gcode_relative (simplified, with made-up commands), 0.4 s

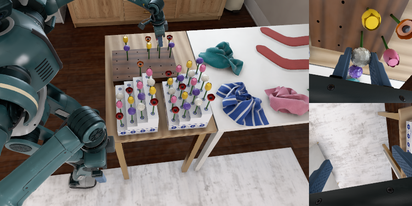R 314 -363 318, 0 0 -100, 0 100 0, 110. L 578 300 160, 14 -1 -99, -2 100 -1, 32. Base. Camera 418 -599 945, 9 55 -83, 99 -11 3

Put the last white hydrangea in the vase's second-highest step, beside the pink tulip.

T2 G91 G1 X-4.3 Y-6.9 Z47.9 A0.0 B0.0 C0.0 S23.5
